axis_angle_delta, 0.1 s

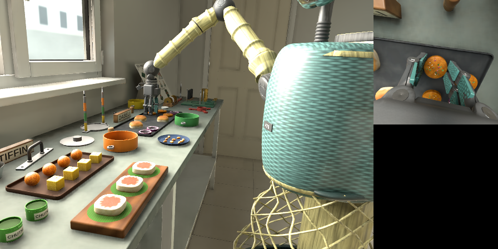R 581 -643 26, 0 0 -100, -52 -85 0, 51. Camera 640 855 331, -17 -95 -24, -99 16 5

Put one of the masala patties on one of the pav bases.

position: 0.0 0.1 0.4; gripper: 4.8
